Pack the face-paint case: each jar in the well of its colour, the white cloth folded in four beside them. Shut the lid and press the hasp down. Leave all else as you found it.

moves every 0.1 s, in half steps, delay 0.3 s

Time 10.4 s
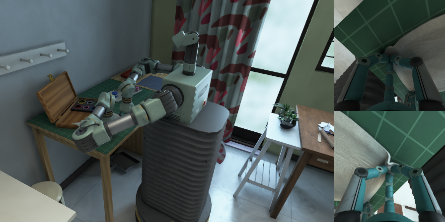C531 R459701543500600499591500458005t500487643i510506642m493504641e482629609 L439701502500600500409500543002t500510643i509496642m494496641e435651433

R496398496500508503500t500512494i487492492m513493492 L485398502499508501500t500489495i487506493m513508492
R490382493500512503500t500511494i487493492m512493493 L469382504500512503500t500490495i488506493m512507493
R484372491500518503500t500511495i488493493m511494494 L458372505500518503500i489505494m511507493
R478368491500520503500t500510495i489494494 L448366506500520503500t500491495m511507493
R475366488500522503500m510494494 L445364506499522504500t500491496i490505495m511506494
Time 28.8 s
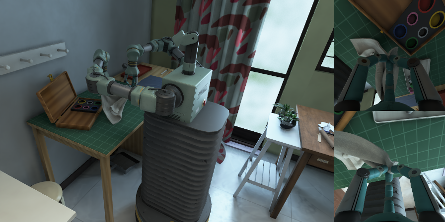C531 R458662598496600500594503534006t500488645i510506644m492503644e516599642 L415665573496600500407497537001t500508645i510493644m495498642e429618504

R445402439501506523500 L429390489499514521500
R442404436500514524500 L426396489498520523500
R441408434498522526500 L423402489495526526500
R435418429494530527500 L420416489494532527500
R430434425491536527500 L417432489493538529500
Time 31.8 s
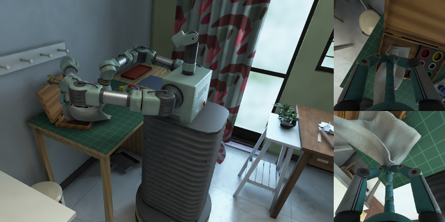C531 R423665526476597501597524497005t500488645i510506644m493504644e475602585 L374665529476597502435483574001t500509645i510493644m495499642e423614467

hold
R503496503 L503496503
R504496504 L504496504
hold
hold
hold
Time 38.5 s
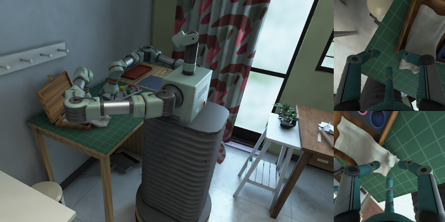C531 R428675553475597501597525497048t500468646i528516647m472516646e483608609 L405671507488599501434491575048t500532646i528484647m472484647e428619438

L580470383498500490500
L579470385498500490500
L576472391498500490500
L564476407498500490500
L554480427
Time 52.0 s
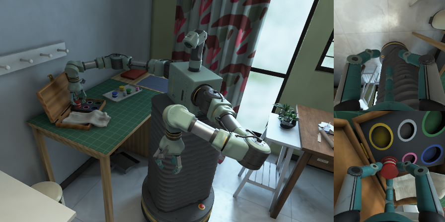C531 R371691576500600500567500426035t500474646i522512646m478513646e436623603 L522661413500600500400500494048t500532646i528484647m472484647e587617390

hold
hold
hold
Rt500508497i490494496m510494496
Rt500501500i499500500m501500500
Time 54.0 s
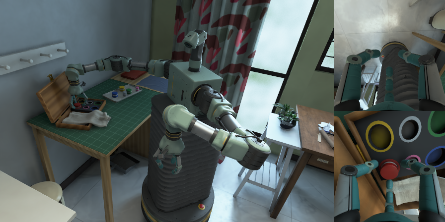C531 R371695576500600500567500426059t500463646i533519646m467519646e436626602 L522661413500600500400500494048t500532646i528484647m472484647e587617390

R578458602502500504500
R587478613502500504500
R591490619499500504500
R593494618499500504500
R593494618499500504500
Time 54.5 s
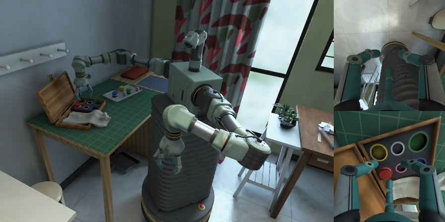C531 R379684588498600501567502426059t500463646i533519646m467519646e442620617 L522661413500600500400500494048t500532646i528484647m472484647e587617390

R593494618
R591494619502500504500
R593494621502500504500
R593496621500500506500
R593496621
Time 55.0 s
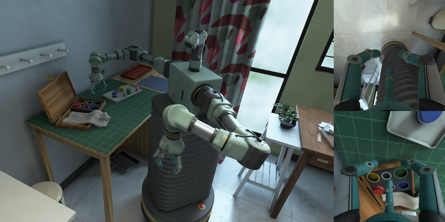C531 R397683610495600501567504426059t500463646i533519646m467519646e460620643 L522661413500600500400500494048t500532646i528484647m472484647e587617390

R591496619499500504500
R591494619502500504500
R591494619502500504500e621516549
R591496617502500504500e619520542
R588502614500500506500
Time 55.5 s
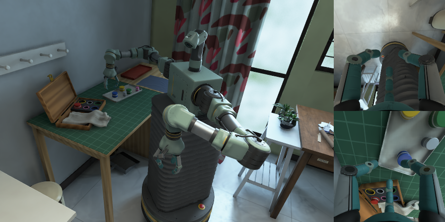C531 R414683633491600501567506426059t500463646i533519646m467519646e482622659 L522661413500600500400500494048t500532646i528484647m472484647e587617390

R575516596
R551534569
R527538539
R511528518
hold
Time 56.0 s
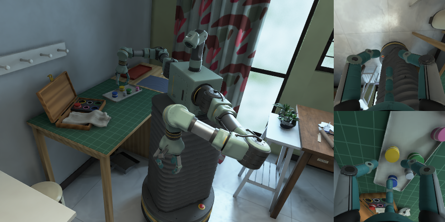C531 R430684655488599501566509426059t500463646i533519646m467519646e505625667 L522661413500600500400500494048t500532646i528484647m472484647e587617390

hold
hold
hold
R501506501
R501516501
R499526501
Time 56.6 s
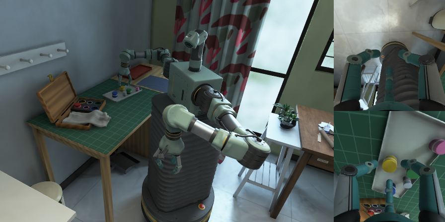C531 R432688658488599501566509426059t500463646i533519646m467519646e509626668 L522661413500600500400500494048t500532646i528484647m472484647e587617390

R499530501
R497530500
R499526499
R500518500
hold
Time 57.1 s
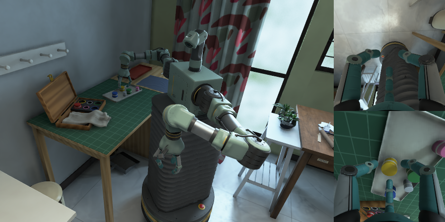C531 R432692659488599501566509426059t500463646i533519646m467519646e509626668 L522661413500600500400500494048t500532646i528484647m472484647e587617390

hold
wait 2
Rt500504500i496498500m504498500
hold
Ri496498500m504498500
Rt500503500i496498500m503497500
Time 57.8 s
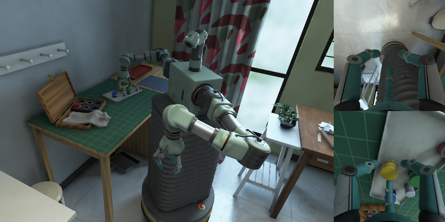C531 R432696659488599501566509426059t500463646i533519646m467519646e508627668 L522661413500600500400500494048t500532646i528484647m472484647e587617390

Rt500503500i496498500m503498500
Rt500503500i496498500m503498500
Rt500503500i496498500m504498500
Rt500503500i496498500
Rt500503500i496498500m503498500
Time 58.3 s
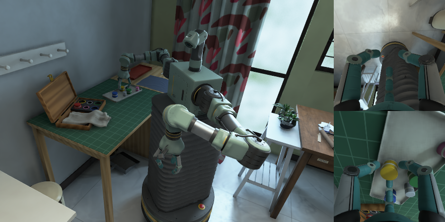C531 R432696659488599501566509426048t500468646i527516646m472516646e508627668 L522661413500600500400500494048t500532646i528484647m472484647e587617390

Rt500503500i496498500m503498500
Rt500501501i501500500m499500500
Rt500504498i493496497m507496497
Rt500511496i485491493m515492494
Rt500515493i479488489m521488490
R501484499i481489490
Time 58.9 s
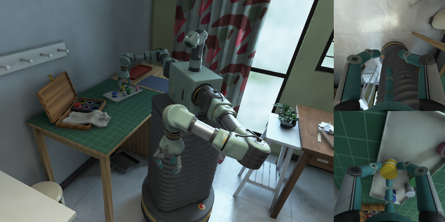C531 R432696659488599501566509426040t500472647i523514647m475514647e508627668 L522661413500600500400500494048t500532646i528484647m472484647e587617390

R503460497m519490491e500500500
R495432485t500514495
R477412463
R455418437499500499500i482489491m518489491
R430440414
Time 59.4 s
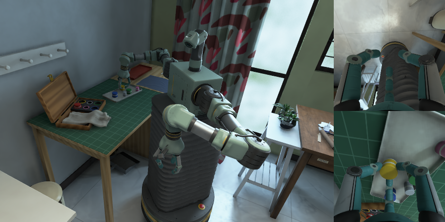C531 R432693659488599501566509426035t500474645i521513646m478513646e508627668 L522661413500600500400500494048t500532646i528484647m472484647e587617390

R414466399
R404484392
R403492389
R401496389
R402496388500500500500
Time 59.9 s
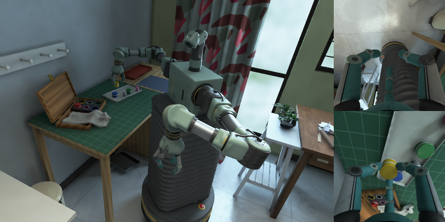C531 R421681645488599501566508426035t500473646i521513646m478513646e497623665 L522661413500600500400500494048t500532646i528484647m472484647e587617390

R401498389
R401496389500500497500
R401496389e383486403 Le496500502
R401496389e388486394
R401496389e393488385
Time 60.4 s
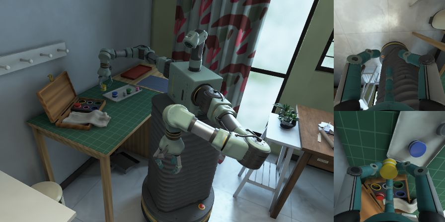C531 R401681624489599501566508426035t500473646i521513646m478513646e474621654 L522661413500600500400500494048t500532646i528484647m472484647e587617390

R404500392e403492381
R407510398
R423524415500500500500
R447540443
R470542470
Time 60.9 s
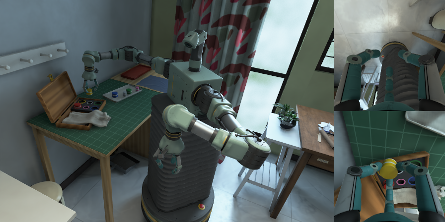C531 R381681603491600501566507426035t500473646i521513646m478513646e453619635 L522661413500600500400500494048t500532646i528484647m472484647e587617390

R488530489
hold
hold
hold
hold
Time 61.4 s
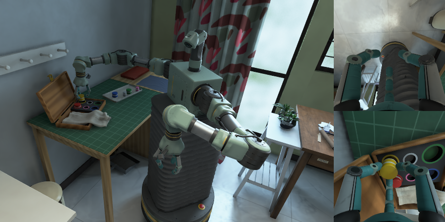C531 R372688594491600501566506426035t500473646i521513646m478513646e443621620 L522661413500600500400500494048t500532646i528484647m472484647e587617390

R501506499t500515494i483488491m517488491
R501516499
R501524499
R503528500
R503526500
R503524500
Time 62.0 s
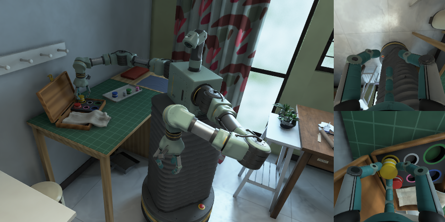C531 R372690594491600501566506426035t500473646i521512646m477513646e443622619 L522661413500600500400500494048t500532646i528484647m472484647e587617390

R500522503
hold
hold
R501498501
hold
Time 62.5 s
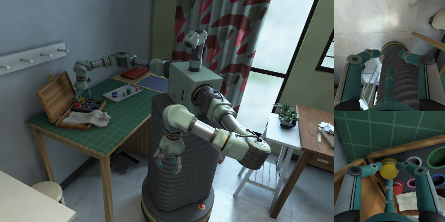C531 R372695594491600501566506425035t500473646i522512646m478513645e442625619 L522661413500600500400500494048t500532646i528484647m472484647e587617390

hold
Rt500511495i487492494m512491494
Rt500504499i495497499m504497499
Rt500499500i501500500m499500500
Rt500498500i502501500m498501500
Rt500497500i503501500m498501500
Rt500496500i503502500m497502500
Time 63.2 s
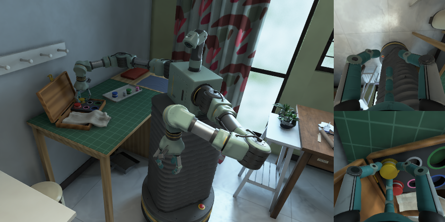C531 R372695594491600501566506426036t500473646i522512646m477513645e442625619 L522661413500600500400500494048t500532646i528484647m472484647e587617390

Rt500492500i509505500m493504500
Rm493504500
Rt500495501m494503501
Ri505503501
hold
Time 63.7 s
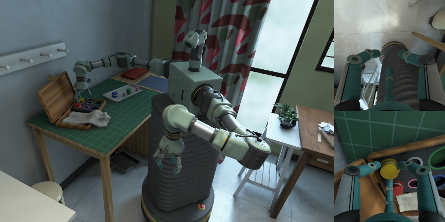C531 R372695594491600501566506426044t500469646i525514646m474515646e442625619 L522661413500600500400500494048t500532646i528484647m472484647e587617390

Ri503502501
R503494500
R509472502500498500500
R519448509
R545432528500492500500i500500501
R576434551500486497500i499499500
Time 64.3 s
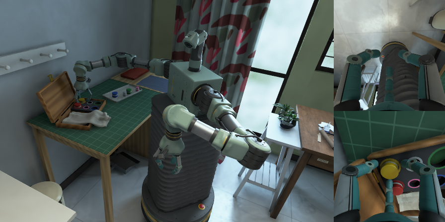C531 R372695594491600501566506426059t500463647i533519646m468519647e442625619 L522661413500600500400500494048t500532646i528484647m472484647e587617390

R603452571501480496500i498499500
R618472584501476493500
R627488590501476493500
R628494591500474492500
R630496592500474492500
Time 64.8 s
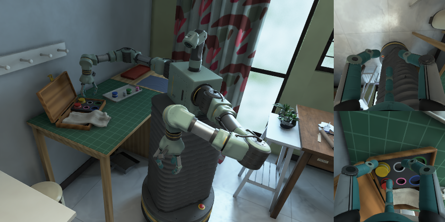C531 R383685601492600500572506431059t500463647i533519647m468519647e449620630 L522661413500600500400500494048t500532646i528484647m472484647e587617390

R628498591500474492500
R628502591501474493500
R621508584501476493500
R595524565500482494500
R564538543500488494500
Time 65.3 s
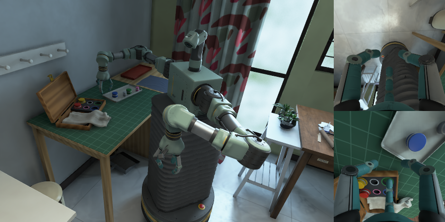C531 R407684619497600500583503444059t500463647i533519647m468519647e469620651 L522661413500600500400500494048t500532646i528484647m472484647e587617390

R532536521
hold
hold
hold
hold
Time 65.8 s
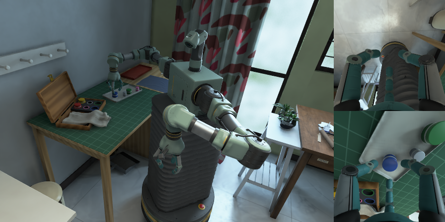C531 R422689629500600500588500453059t500463647i533519647m468519647e485622660 L522661413500600500400500494048t500532646i528484647m472484647e587617390

R503506506
R503518508501500501500
R503528508
R503530506
R503522503
hold
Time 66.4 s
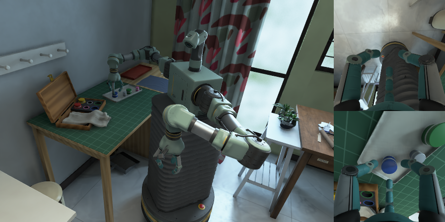C531 R423691630500600500588500453059t500463647i533519647m468519647e485623661 L522661413500600500400500494048t500532646i528484647m472484647e587617390

hold
hold
hold
Rt500506500i495497500m505497500
R501498501
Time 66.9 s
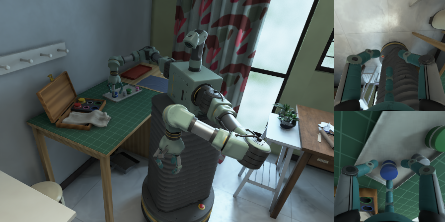C531 R423695630500600500588500453059t500463647i533519647m468519647e485623661 L522661413500600500400500494048t500532646i528484647m472484647e587617390

Rt500506500i495497500
Rt500506500i495497500m505497500
Rt500506500i495497500m505497500
Rt500506500i495497500
Rt500506500i495497500m505497500
Rt500500499i495497500m500500499
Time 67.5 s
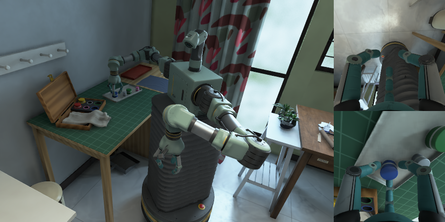C531 R423696630500600500588500453045t500471647i527515647m473515647e485623661 L522661413500600500400500494048t500532646i528484647m472484647e587617390

Rt500504498i496498498m504497498
Rt500510496i488493495m512492495
Rt500514495i485492493m517490493
hold
R501484499
R501462496i486491493
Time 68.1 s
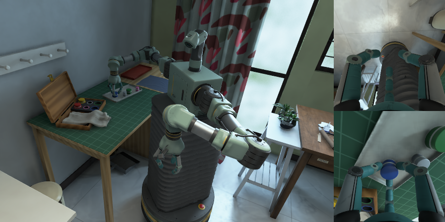C531 R423696631500600500588500453037t500474647i522513647m475514647e485623661 L522661413500600500400500494048t500532646i528484647m472484647e587617390

R495436485499498501500
R486416462500494500500
R475418433500490500500
R464438404500488500500t500513495i485491493m516490493
R454462384500486500500t500515494i483490491m518489491
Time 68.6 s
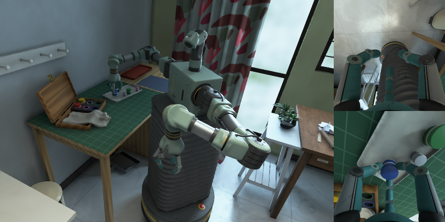C531 R422690630499600500589501453036t500475646i522513647m476514646e485622661 L522661413500600500400500494048t500532646i528484647m472484647e587617390

R451482373500484500500t500516493i481489490m520488490e402484435 Le499500501
R449492369500482500500t500517493i480488490m521488490
R449496369500482500500t500512496i486492494m515491494
R449496369500482500500
R449496369499482501500
